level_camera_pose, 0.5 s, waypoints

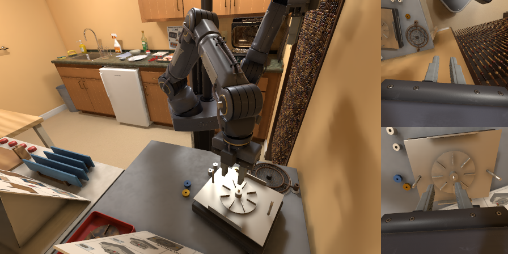R 93 387 325, 0 100 -1, 77 -1 -64, 38. L 317 97 608, 0 100 0, 63 0 77, 20. Base. Camera 539, -3 56 83, 100 6 0
R523597331500600499577499436038 L579524402500600500563500577020 B500500500

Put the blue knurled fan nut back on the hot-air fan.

R499599347500600499577499436038 L579524402501600500563500577020
